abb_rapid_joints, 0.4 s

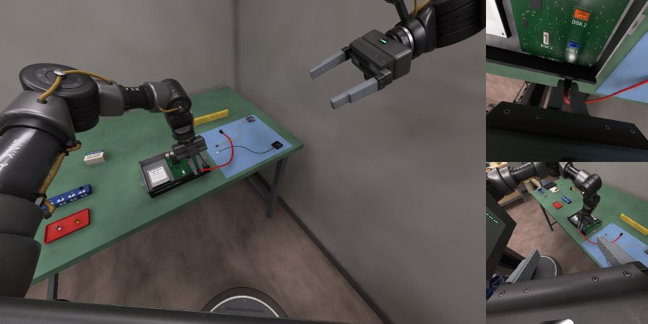R joints 106 46 -71 97 -63 47 -110, 507 -148 406, -9 83 -54, 99 15 7, 110. L joints 99 21 -120 73 -68 38 -2, 553 202 51, -31 -22 -92, 58 -81 0, 14. Torso joints 694. Camera 128 4 568, 68 4 -73, 6 -100 0
T_ROB_R: MoveAbsJ [105.5,46.2,-70.8,96.7,-63.0,46.9,-110.3], vmax, fine, tool0;
T_ROB_R: g_MoveTo 110.0;
T_ROB_L: MoveAbsJ [98.8,21.0,-120.1,72.6,-67.5,38.2,-2.1], vmax, fine, tool0;
T_ROB_L: g_MoveTo 13.9;
Set_torso [694.4];

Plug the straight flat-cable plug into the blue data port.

T_ROB_L: MoveAbsJ [101.6,23.2,-117.4,88.7,-66.7,16.2,11.1], vmax, fine, tool0;
T_ROB_L: g_MoveTo 12.0;
